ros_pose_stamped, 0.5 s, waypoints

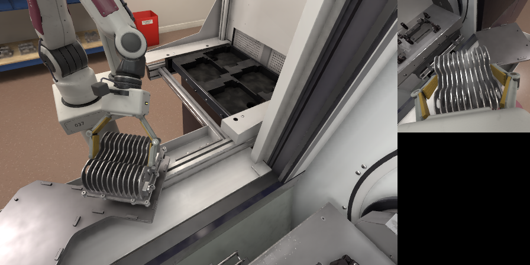R 524 46 135, 52 -41 -75, -63 -78 -1, 138. Camera 865 50 556, -57 37 -73, 51 86 3
pose: {position: {x: 0.5235, y: 0.0457, z: 0.1348}, orientation: {x: 0.881, y: -0.311, z: 0.336, w: 0.115}}
gripper: {position: 0.1376}

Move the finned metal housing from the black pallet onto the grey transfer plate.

pose: {position: {x: 0.5273, y: 0.0364, z: 0.1168}, orientation: {x: 0.882, y: -0.311, z: 0.335, w: 0.116}}
gripper: {position: 0.1279}
